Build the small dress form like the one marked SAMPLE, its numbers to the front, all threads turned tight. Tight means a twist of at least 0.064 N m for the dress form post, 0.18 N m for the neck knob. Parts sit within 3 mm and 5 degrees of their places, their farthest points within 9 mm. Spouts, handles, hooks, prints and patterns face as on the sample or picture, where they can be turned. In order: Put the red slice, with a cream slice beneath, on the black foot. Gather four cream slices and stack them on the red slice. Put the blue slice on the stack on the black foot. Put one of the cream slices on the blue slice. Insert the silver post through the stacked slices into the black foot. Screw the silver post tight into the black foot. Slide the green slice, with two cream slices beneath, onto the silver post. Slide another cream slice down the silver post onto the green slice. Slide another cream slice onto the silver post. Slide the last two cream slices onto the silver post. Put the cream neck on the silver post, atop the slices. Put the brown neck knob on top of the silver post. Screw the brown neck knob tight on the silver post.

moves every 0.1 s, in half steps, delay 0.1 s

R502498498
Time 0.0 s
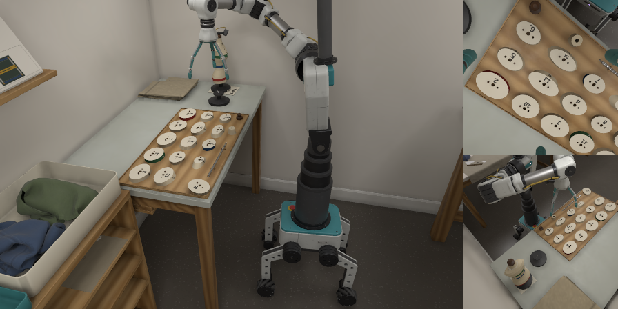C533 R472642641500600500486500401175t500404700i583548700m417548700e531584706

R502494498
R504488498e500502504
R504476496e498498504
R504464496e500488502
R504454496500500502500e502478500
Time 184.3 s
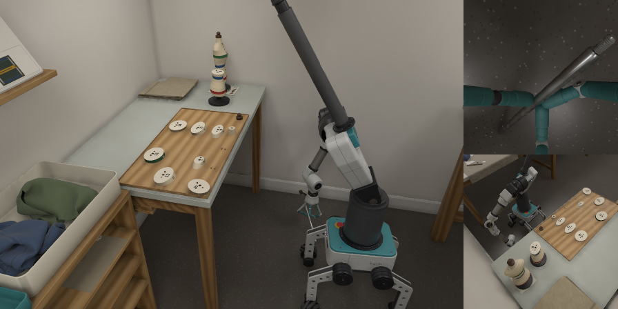C533 R611892669498600504595500530005t500485665i507504665m497503666e640734685

R500468498
R500468498496500498500
R500468498
R500468498496500498500
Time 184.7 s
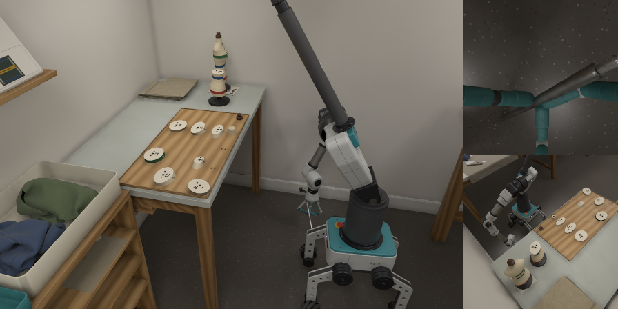C533 R611887669499600502595500530005t500485665i507504666m498503666e639730688

R502468498
R502470498496500500500t500506499i494497497m505494495
R502478500
R500486498
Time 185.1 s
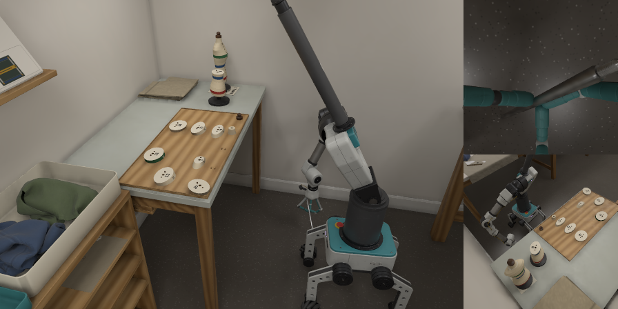C533 R611883669500600500595500530005t500485666i507504666m497503666e638726690

hold
hold
hold
Rt500507496i493496496m507492494
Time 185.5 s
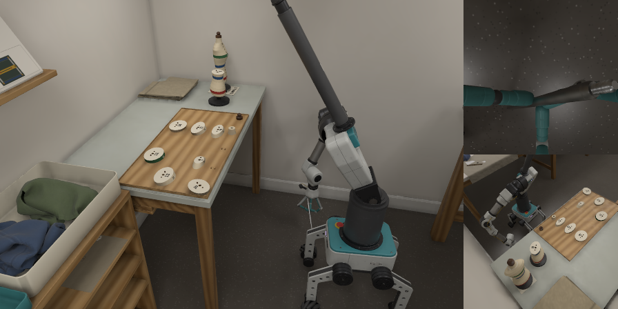C533 R611882669500600500595500530005t500485667i507504666m497504666e638726691

R502494498t500510495i490494494m509491492
R502488498m509490492
R502480498t500511495i489494494m510490492
R500474500i489494493
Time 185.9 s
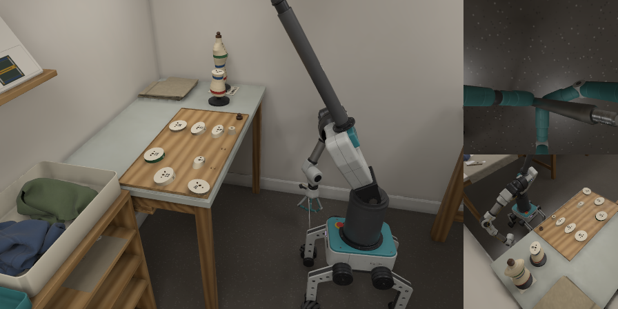C533 R611881669500600500595500530004t500486666i506504666m497503666e638725691

R500472498
R502470498
R502472498
R500478498
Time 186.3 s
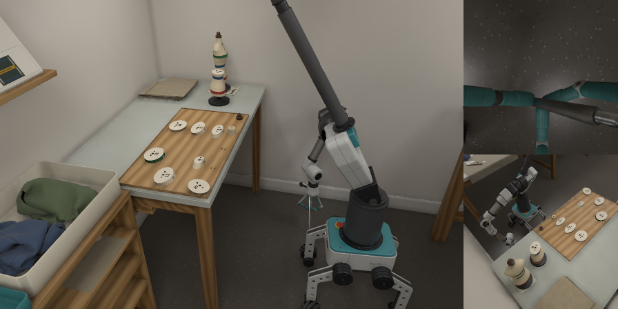C533 R611877669500600500595500530004t500486666i506504666m497504667e638721693

Re490492507
hold
hold
hold
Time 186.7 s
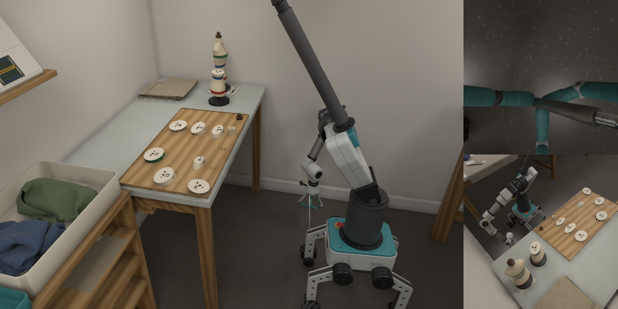C533 R611876669500600500595500530004t500486666i506504666m497504667e637720694

R502496498
R502492498t500515491i484490488m515486486
R502486498t500516490i483490487m517486485
R502478500
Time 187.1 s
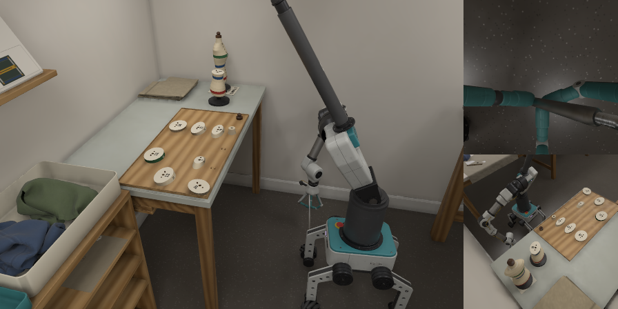C533 R611875669500600500595500530004t500487665i506504666m497504667e637719694

R502474498t500515492
R502476498
hold
hold
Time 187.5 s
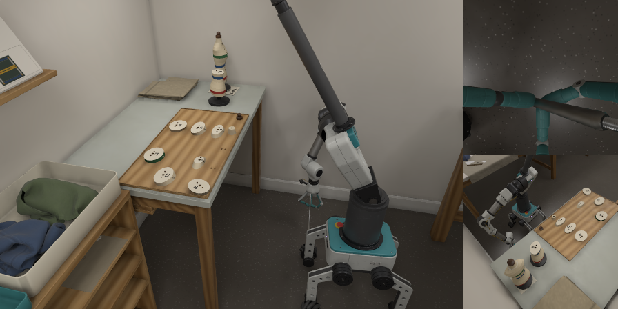C533 R611872669500600500595500530003t500487665i506504666m498504666e636717695

hold
hold
R502496498504506500500t500513493i484490488m515486486
R502498498508514497500t500512494i485491489m514486487
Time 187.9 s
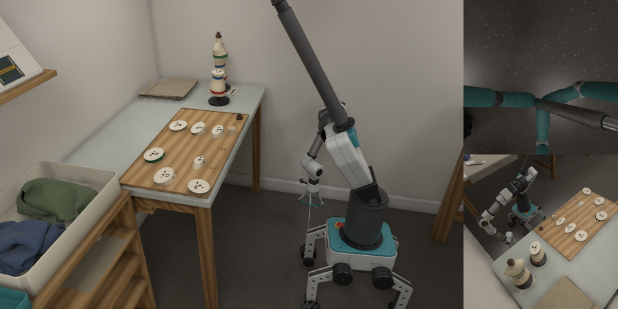C533 R611872669500600500596500530003t500487665i506504666m498504666e636716695

R502498496514522497500
R502498498518528497500t500511495i486492490m513487488
R502498498520532497500i487492491
R502498498520532495500
